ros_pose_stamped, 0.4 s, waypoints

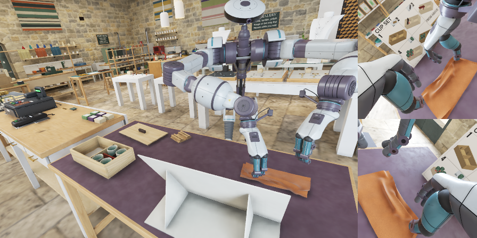R 799 7 914, -16 0 -99, 97 16 -15, 49, tips 21 24 153, 30 93 154, 6 93 155. L 815 174 994, -6 7 -100, -76 64 10, 26, tips 21 -35 153, 30 -80 155, 6 -81 154. Base. Camera 1464 -106 1421, -88 -26 -39, -24 97 -11
right_pose: {position: {x: 0.7990, y: 0.0067, z: 0.9136}, orientation: {x: -0.645, y: -0.760, z: 0.052, w: 0.058}}
right_gripper: {position: 0.0488}
right_thumb: {thumb_x: 0.0209, thumb_y: 0.0236, thumb_z: 0.1532}
right_index: {index_x: 0.0302, index_y: 0.0927, index_z: 0.1545}
right_middle: {middle_x: 0.0057, middle_y: 0.0930, middle_z: 0.1545}
left_pose: {position: {x: 0.8155, y: 0.1736, z: 0.9939}, orientation: {x: 0.422, y: -0.905, z: -0.046, w: 0.014}}
left_gripper: {position: 0.0255}
left_thumb: {thumb_x: 0.0212, thumb_y: -0.0349, thumb_z: 0.1532}
left_index: {index_x: 0.0300, index_y: -0.0805, index_z: 0.1549}
left_middle: {middle_x: 0.0057, middle_y: -0.0812, middle_z: 0.1540}
base: {forward: 0.0000, left: 0.0000, turn_left: 0.000}

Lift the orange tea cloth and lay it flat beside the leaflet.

right_pose: {position: {x: 0.7937, y: 0.0405, z: 0.9105}, orientation: {x: -0.459, y: -0.887, z: 0.026, w: 0.035}}
right_gripper: {position: 0.0496}
right_thumb: {thumb_x: 0.0211, thumb_y: 0.0236, thumb_z: 0.1532}
right_index: {index_x: 0.0302, index_y: 0.0922, index_z: 0.1544}
right_middle: {middle_x: 0.0058, middle_y: 0.0934, middle_z: 0.1545}
left_pose: {position: {x: 0.7516, y: 0.2127, z: 1.0735}, orientation: {x: 0.423, y: -0.906, z: 0.000, w: -0.003}}
left_gripper: {position: 0.0263}
left_thumb: {thumb_x: 0.0212, thumb_y: -0.0347, thumb_z: 0.1530}
left_index: {index_x: 0.0301, index_y: -0.0804, index_z: 0.1549}
left_middle: {middle_x: 0.0056, middle_y: -0.0812, middle_z: 0.1546}
base: {forward: 0.0000, left: -0.0001, turn_left: 0.000}
